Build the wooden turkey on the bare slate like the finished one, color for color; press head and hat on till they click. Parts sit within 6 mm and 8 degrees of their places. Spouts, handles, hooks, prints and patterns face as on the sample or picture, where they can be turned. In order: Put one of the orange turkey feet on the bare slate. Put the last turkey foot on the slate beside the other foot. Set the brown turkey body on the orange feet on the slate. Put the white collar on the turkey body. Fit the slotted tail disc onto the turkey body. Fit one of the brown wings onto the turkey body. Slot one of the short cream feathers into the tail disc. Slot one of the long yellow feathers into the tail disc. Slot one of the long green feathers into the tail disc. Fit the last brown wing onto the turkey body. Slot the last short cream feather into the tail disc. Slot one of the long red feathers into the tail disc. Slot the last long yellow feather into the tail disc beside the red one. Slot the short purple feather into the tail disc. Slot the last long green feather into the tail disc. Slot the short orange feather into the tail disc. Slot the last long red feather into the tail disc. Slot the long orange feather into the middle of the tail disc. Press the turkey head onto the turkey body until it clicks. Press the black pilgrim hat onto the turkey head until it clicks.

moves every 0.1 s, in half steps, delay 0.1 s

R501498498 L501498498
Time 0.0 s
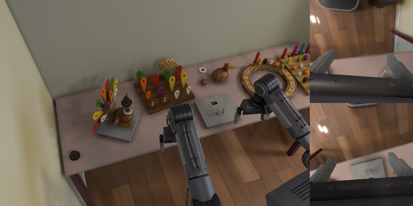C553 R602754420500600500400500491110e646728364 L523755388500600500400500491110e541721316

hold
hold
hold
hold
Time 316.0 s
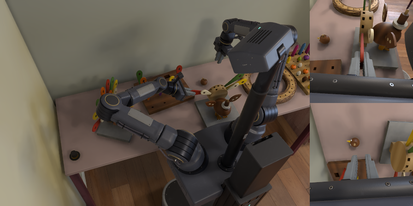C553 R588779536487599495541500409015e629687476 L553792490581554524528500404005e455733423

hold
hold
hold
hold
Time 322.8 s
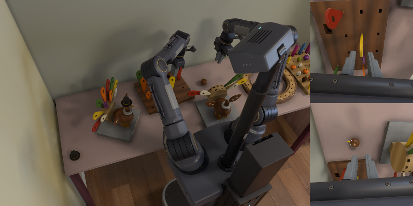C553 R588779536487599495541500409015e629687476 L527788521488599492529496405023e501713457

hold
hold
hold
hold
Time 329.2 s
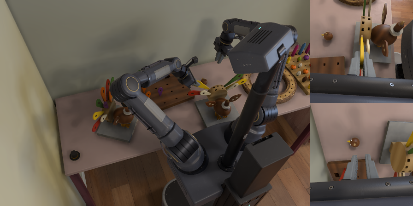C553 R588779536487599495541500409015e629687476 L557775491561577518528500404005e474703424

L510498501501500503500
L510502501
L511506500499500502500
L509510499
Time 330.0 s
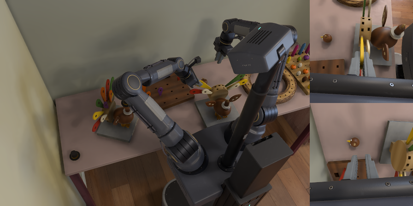C553 R588779536487599495541500409015e629687476 L560776492561577518528500404005e475704427

L513516500
L511514500
L499500497499500502500
hold
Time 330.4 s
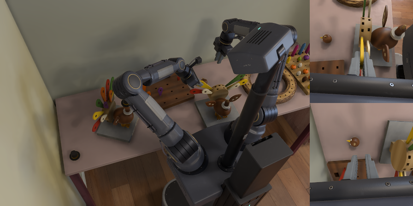C553 R588779536487599495541500409015e629687477 L560777492561577518528500404005e475704427

L503500499
hold
hold
hold
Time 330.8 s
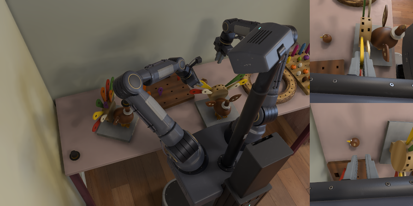C553 R588779536487599495541500409015e629687476 L561777492561577518528500404005e476704428

hold
hold
hold
hold
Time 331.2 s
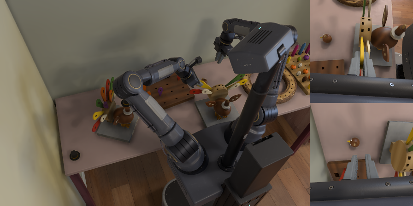C553 R588779536487599495541500409015e629687476 L561777492561577518528500404005e476704427

hold
L501502498499500502500
L503500499498500506500
L504496499497500508500
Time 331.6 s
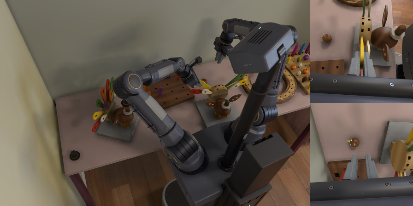C553 R588779536487599495541500409015e629687476 L561776492560578517528500404005e477704428

L506496500497500509500
L508496501499500508500
L509500499
L508506501
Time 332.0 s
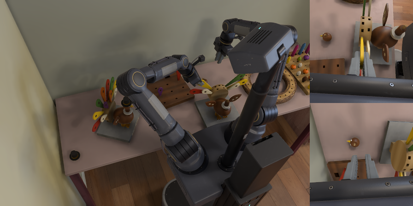C553 R588779536487599495541500409015e629687476 L562776493556581516528500404005e480701429

L510510501
L513512500
L513510500499498502500
L513512500
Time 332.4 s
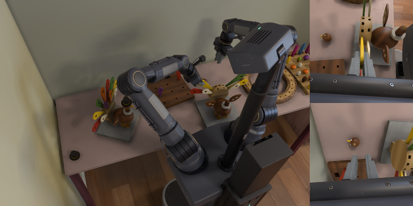C553 R588779536487599495541500409015e629687477 L563776493556581516528500404005e481701429

hold
L503500499500500500500
L501502498
hold
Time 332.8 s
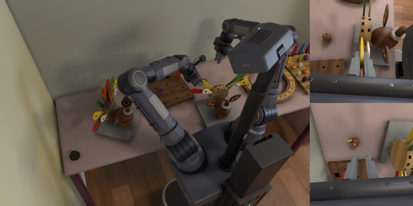C553 R588779536487599495541500409015e629687476 L563776493556581516528500404005e481701429

L503502499
hold
hold
hold
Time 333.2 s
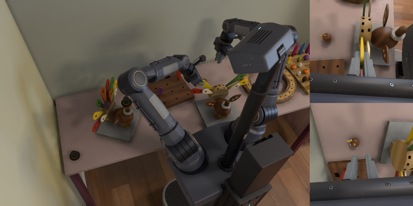C553 R588779536487599495541500409015e629687476 L563776493556581516528500404005e481701429

hold
hold
hold
hold
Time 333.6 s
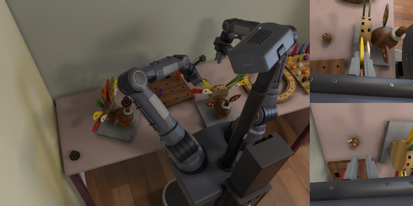C553 R588779536487599495541500409015e629687476 L563776493556581516528500404005e481701429

hold
hold
hold
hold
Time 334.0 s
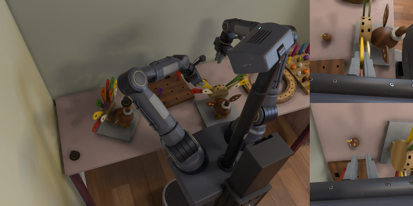C553 R588779536487599495541500409015e629687476 L563776493556581516528500404005e480701429

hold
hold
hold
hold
